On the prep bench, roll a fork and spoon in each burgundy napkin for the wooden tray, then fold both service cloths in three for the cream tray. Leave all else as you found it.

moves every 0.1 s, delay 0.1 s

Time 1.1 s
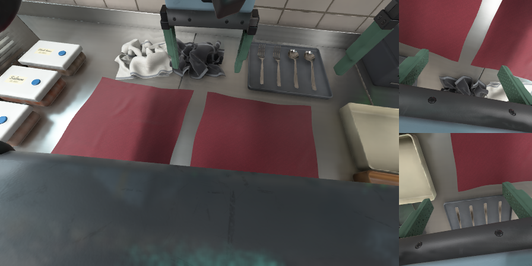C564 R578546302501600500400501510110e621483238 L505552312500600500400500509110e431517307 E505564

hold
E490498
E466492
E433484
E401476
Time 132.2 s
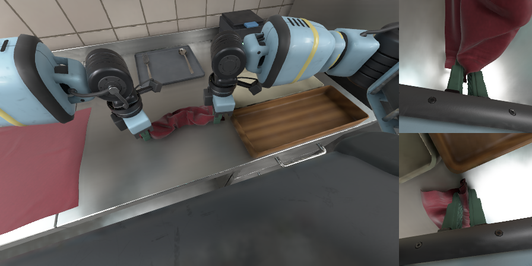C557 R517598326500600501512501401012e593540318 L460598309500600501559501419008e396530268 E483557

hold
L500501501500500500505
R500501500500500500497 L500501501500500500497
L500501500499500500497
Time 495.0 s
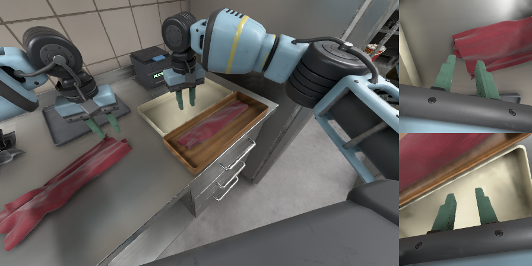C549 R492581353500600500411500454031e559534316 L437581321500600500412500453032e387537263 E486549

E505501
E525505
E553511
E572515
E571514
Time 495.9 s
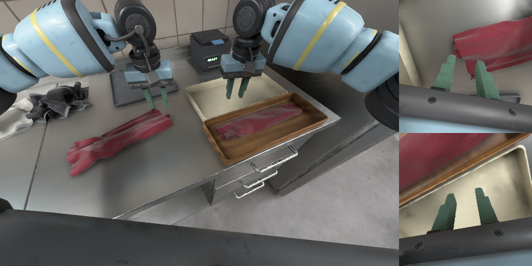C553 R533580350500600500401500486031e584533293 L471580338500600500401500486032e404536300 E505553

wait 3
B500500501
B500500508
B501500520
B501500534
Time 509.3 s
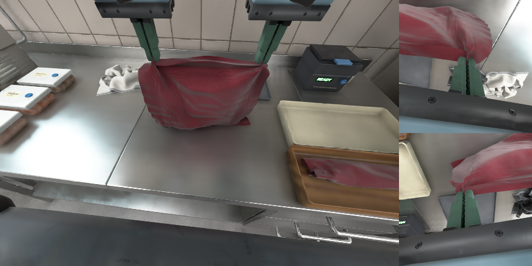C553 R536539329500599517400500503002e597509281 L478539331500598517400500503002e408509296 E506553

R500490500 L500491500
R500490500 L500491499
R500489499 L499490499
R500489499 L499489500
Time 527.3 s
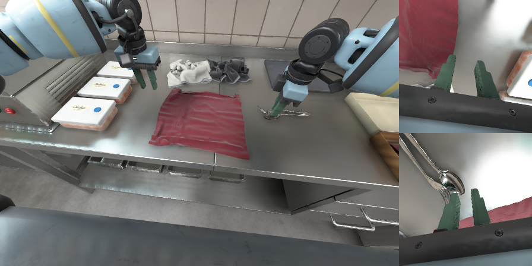C553 R566588338497600505470504405019e616532276 L457578359501600505401500516031e405529300 E506553

R513500484497489498500 L489498491497500501500
R512500486497490498500 L490499492497500500500
R510500488498492498500 L492499493497501500500
R505500493499496499500 L495500495
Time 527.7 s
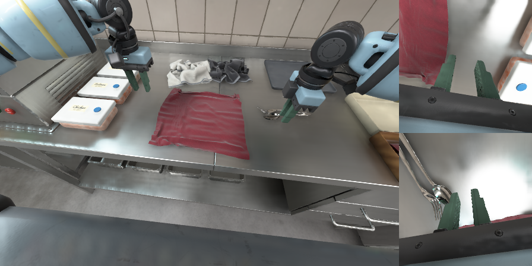C553 R572588331499600501486501401019e621533272 L453578356501600501401500516031e400529298 E506553

hold
hold
hold
B504498501
B514491503
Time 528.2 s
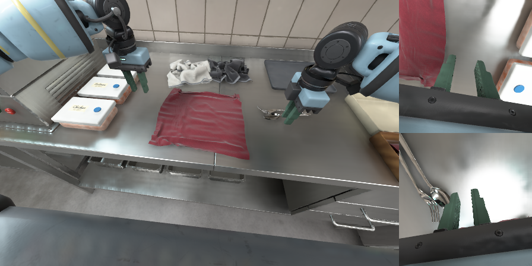C553 R573588330500600500488500401019e622533271 L452578355500600500401500517031e399529298 E506553

B526483505
B536477507
B539475507
B534478506
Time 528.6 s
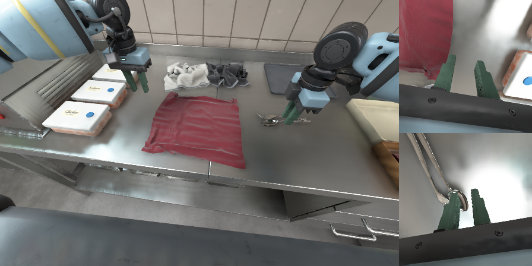C553 R573588330500600500488500401019e622533271 L452578355500600500401500517031e400529298 E506553

B522486505
B509495502
hold
hold
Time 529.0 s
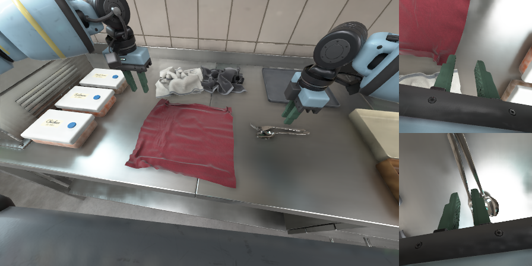C553 R572588330499600500488500401019e621533270 L452578354500600500401500517031e399529297 E506553

hold
hold
hold
hold
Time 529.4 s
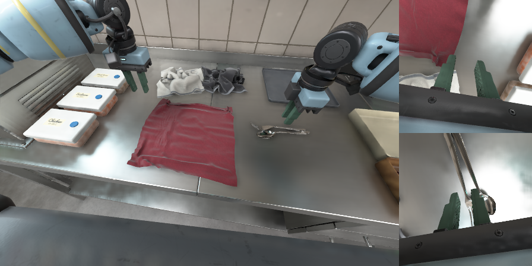C553 R572588330500600500488500401019e622533271 L452578355500600500401500517031e399529298 E506553

hold
R499505500
R499510501500499500500
R498513501
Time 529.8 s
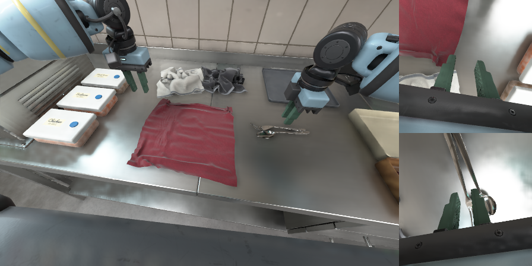C553 R572588330500600500488500401019e622533271 L452578355500600500401500517031e399529298 E506553

R498515501500499500500
R498516501
R498515501500499500500
R498513501500499500500
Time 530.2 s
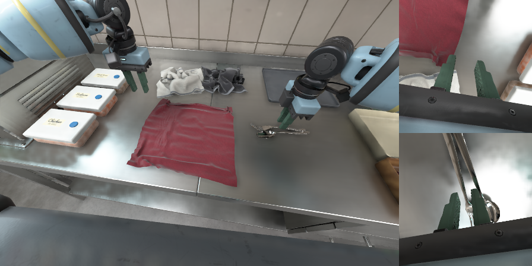C553 R572595330500600500489500401019e621536272 L452578355500600500401500517031e399529298 E506553

R498511500500499500509
hold
R499506498500500500512
R500500498
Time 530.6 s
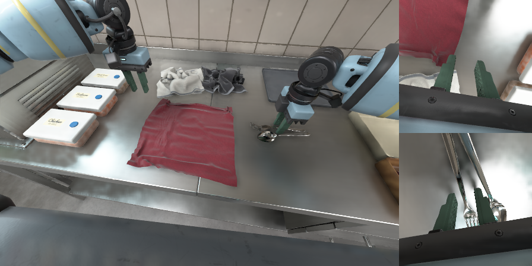C553 R571599330500600500491500400028e621538272 L452578355500600500401500517031e400529298 E506553

R500500497500500500508
R500500498
R500500499
hold
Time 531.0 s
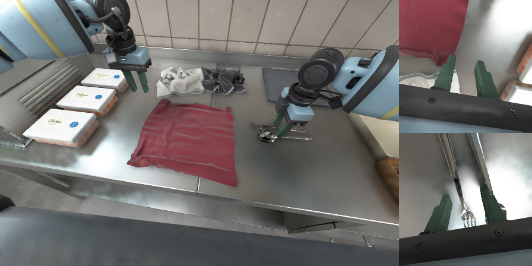C553 R571600329500600500491500400046e621538272 L452578355500600500401500517031e399529298 E506553

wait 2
R501500501500500500482
R501500502500500500466
R502500503
R502500503
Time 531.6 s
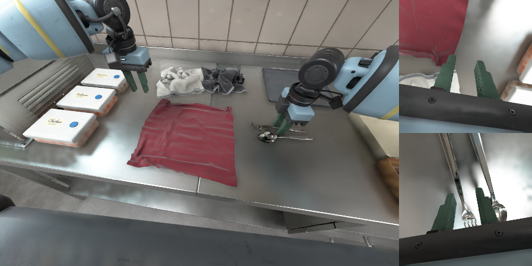C553 R571600330500600500491500400025e621538272 L452578355500600500401500517031e399529298 E506553

hold
hold
R500500500500500500488
hold
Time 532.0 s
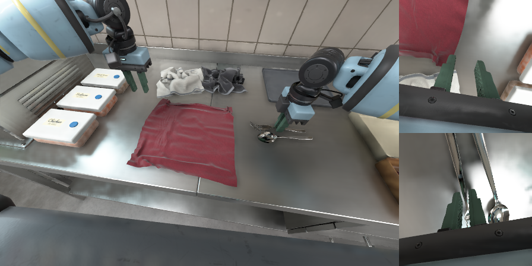C553 R572600330500600500491500400012e621538272 L452578355500600500401500517031e399529298 E506553

hold
hold
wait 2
R500495500
R500491500
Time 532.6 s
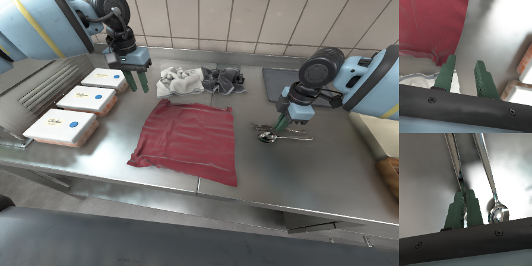C553 R572599330500600500491500400007e621538272 L452578355500600500401500517031e399529298 E506553

R499489500
R499489500
R499488501e498490501
R498488501e498491501
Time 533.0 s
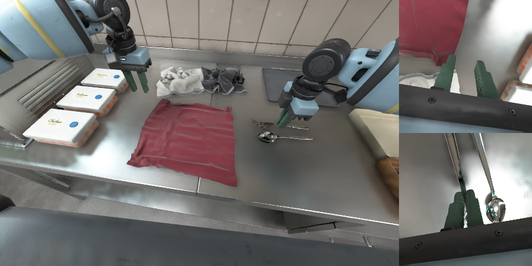C553 R571595331500600500491500400007e621537272 L452578355500600500401500517031e399529298 E506553

R497490501
R496493502
R490494502
R482495502500501500500
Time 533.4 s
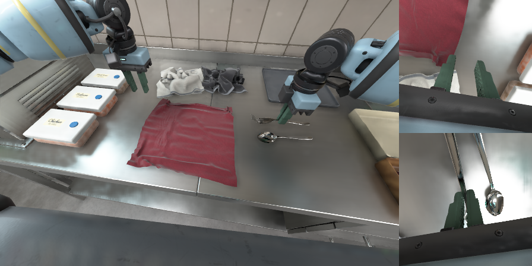C553 R570591331500600500491500400007e620534273 L452578355500600500401500517031e399529298 E506553

R474495503
R467495505500501500500
R460496505500501500500e474496519
R455497505500501500500e468494521
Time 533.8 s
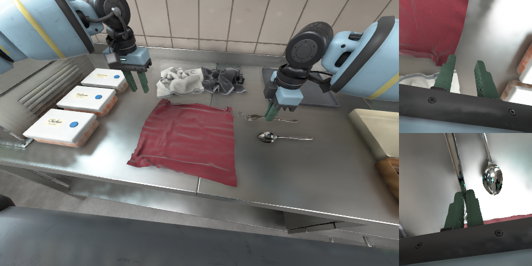C553 R557588333500600500489500401007e613533278 L452578355500600500401500517031e399529298 E506553

R453497506500501500500e466496520
R452497506500501501500e464498519
R454499506500501501500e465499516
R456500507501501500500
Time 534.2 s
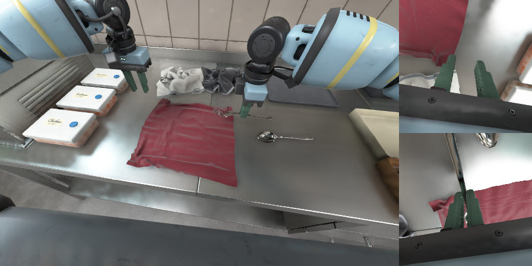C553 R536587336500600500487500401007e598531287 L452578355500600500401500517031e400529298 E506553

R455502507500501500500
R451503508500501500500
R451506508500501500500e452503510
R452507508e453504506
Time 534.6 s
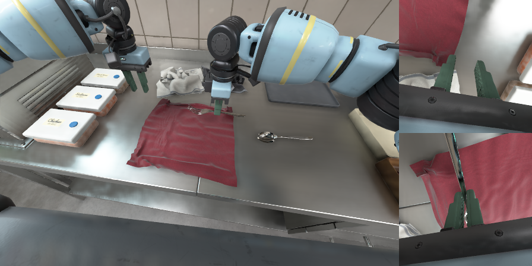C553 R515588339501600499486499401007e580532293 L452578355500600500401500517031e399529298 E506553

R458507508501501501500e457506504
R466508506e464507502
R477508504e475503500
R486508502500501500500e484503499
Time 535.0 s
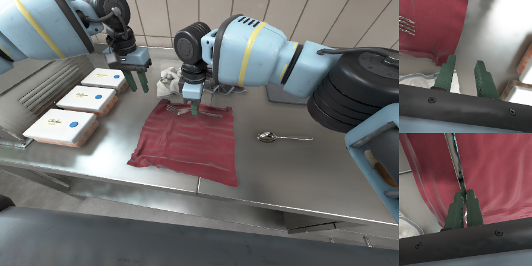C553 R498592342500600500485500401007e560535295 L452578355500600500401500517031e400529298 E506553

R493507501
R497509501
R499509501
R499509500
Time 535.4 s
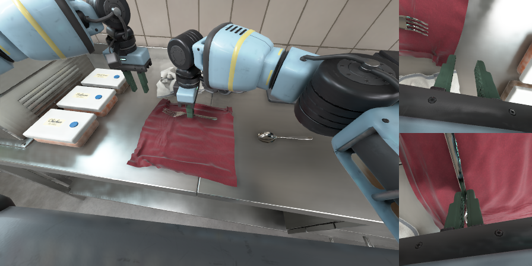C553 R495596343500600500484500401007e555537295 L452578355500600500401500517031e399529298 E506553

R499509500
R500507500500500500510
R500504500500500500506
hold
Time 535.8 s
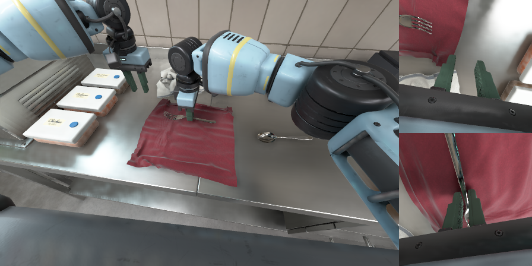C553 R495599343500600500484500401010e555539295 L452578355500600500401500517031e400529298 E506553

hold
R500500500500500500510
hold
hold
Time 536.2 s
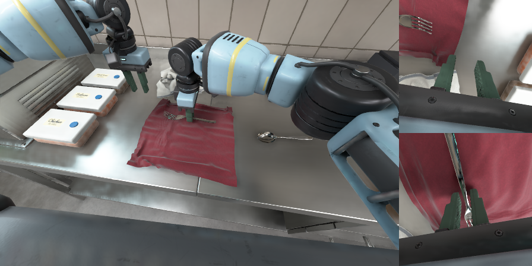C553 R495599343500600500484500401022e555539295 L452578355500600500401500517031e399529298 E506553

hold
R500500500500500500503
hold
hold
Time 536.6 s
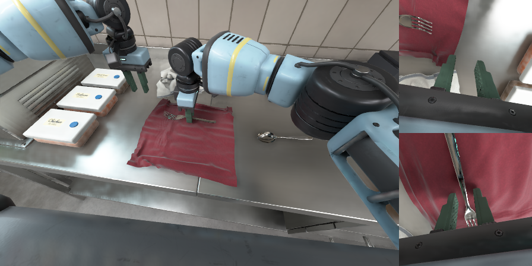C553 R495599343500600500484500401026e555539295 L452578355500600500401500517031e399529298 E506553

hold
R500494500
R500489500
R501487500
R500486500
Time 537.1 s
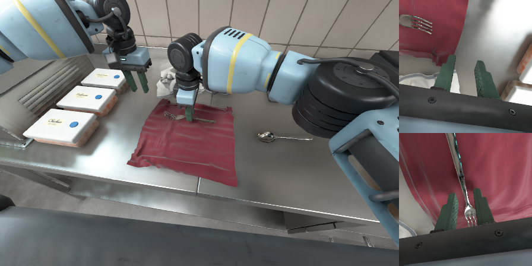C553 R495597343500600500484500401026e555538295 L452578355500600500401500517031e399529298 E506553

R500486500
R500488499
R503491499500499500500
R508493498500498500500
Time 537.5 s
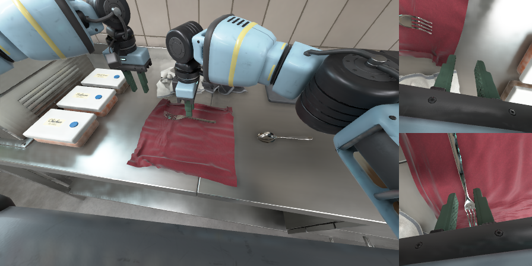C553 R495590343500600500484500401026e555535295 L452578355500600500401500517031e400529298 E506553

R517494495500498500500
R526494492500498500500e531491500
R536495489500498500500
R543495486500497500500
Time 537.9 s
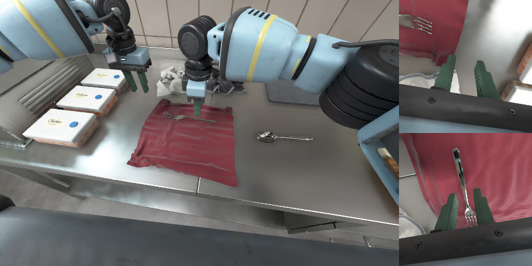C553 R504588340500600500487500401026e564532295 L452578355500600500401500517031e399529298 E506553

R547496485500497500500
R549497485500498500500
R549498485499498500500e548497485
R547498486499497500500e542496484
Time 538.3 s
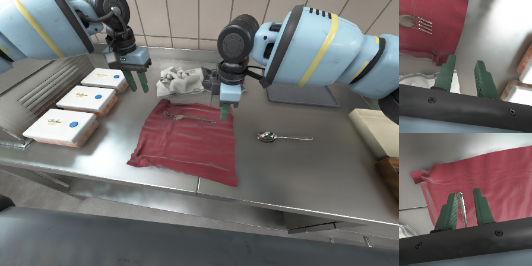C553 R525586333500600501491501400026e587531292 L452578355500600500401500517031e399529298 E506553

R542499488500497500500e538499483
R538501489500497499500e533500483
R536501489499497499500
R535501490499497500500
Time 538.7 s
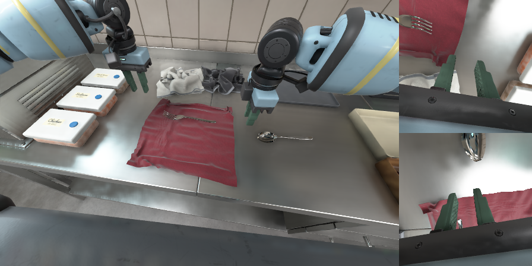C553 R543586328500600501496501400026e604530284 L452578355500600500401500517031e399529298 E506553

R533503491500497500500
R532503491
R530503492500498500500
R528503493500497500500
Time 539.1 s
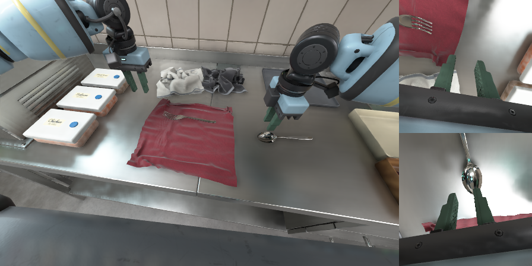C553 R558587323500600501499501400026e616532276 L452578355500600500401500517031e399529298 E506553

R525503493e515499485
R523503494499498499500
R520503495
R517504495500499500500
